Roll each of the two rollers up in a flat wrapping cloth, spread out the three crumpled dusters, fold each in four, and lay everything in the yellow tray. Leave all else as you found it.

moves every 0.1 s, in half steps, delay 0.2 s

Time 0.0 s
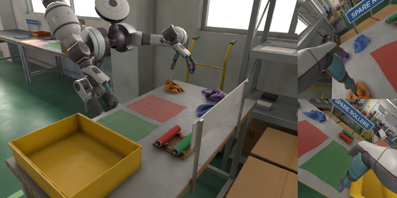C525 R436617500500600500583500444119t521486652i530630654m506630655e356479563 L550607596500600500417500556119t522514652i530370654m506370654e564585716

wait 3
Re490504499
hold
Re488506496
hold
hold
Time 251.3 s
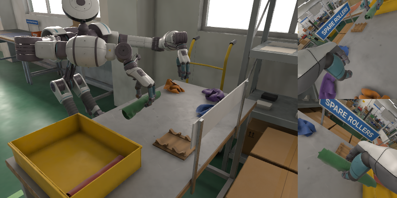C525 R490614486500600500576500435035t521525654i531580655m506581655e354555503 L549615586500600500472500596030t521467653i529417655m506417655e515589717

R457496446e462504495
R455498445e464506495
R457488444e462500497
R455500447e464508497
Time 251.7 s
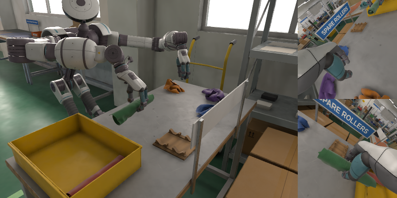C525 R481614474500600500576500435035t521525654i531579655m506581655e346557501 L549615586500600500472500596030t521467653i529417655m506417655e515590717

R455500445e466508497
R457496446e470504498
R455496443e472504498
R457496446e474508498
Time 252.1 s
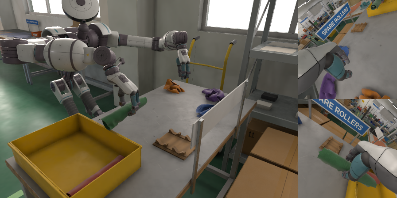C525 R472614462500600500576500435034t521525654i531579655m506581655e338558500 L549615586500600500472500596030t521467653i529417655m506417655e515589717

R455500445e476506499
R457498446e474504500
R457496446500498500500e476502501
R455500445
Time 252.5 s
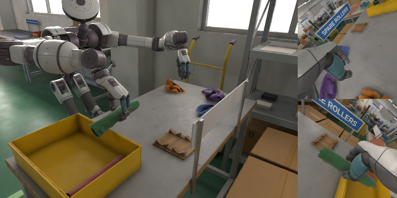C525 R463613450500600500576500435034t521525654i531579655m506580655e332559500 L549614586500600500472500596030t521467653i529417655m506417655e515589717

R455494443
R455500447
R457496446
R457498446e486504498
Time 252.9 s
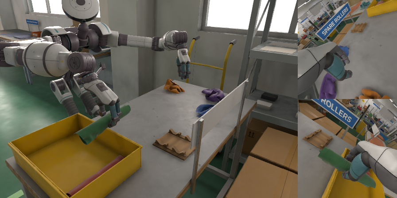C525 R454614438500600500577500436034t521525654i531579655m506580655e328561500 L549614586500600500472500596030t521467653i529417655m506417655e515589717

R455498445e488504498
R455496445e490504501
R457498446e494504499
R459502446498498500500e496502499
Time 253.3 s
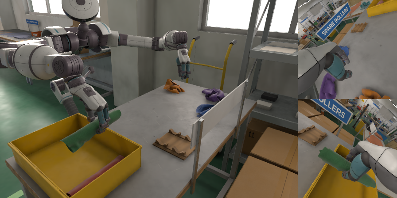C525 R445614427500600500577500436034t521525654i531579655m506580655e325562500 L549615586500600500472500596030t521467653i529417655m506417655e515589717

R459510448
R467520459
R477528475
R489528488
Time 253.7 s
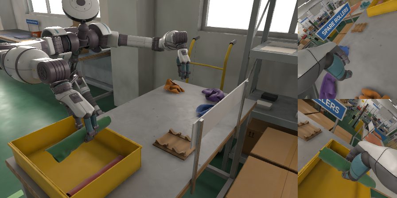C525 R436615415500600500577500437034t521525654i531579655m506580655e324563500 L549614586500600500472500596030t521467653i529417655m506417655e515589717

R496520497
R502508502
hold
hold
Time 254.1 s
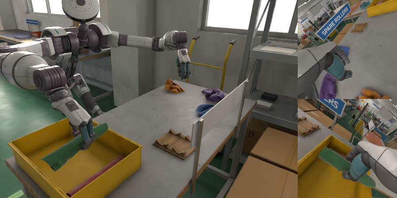C525 R435620413500600500577500437034t521525654i531579655m506580655e324566499 L549614586500600500472500596030t521467653i529417655m506417655e515589717

R500498500
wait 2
R500504500
R500512500498500498500
R502522498
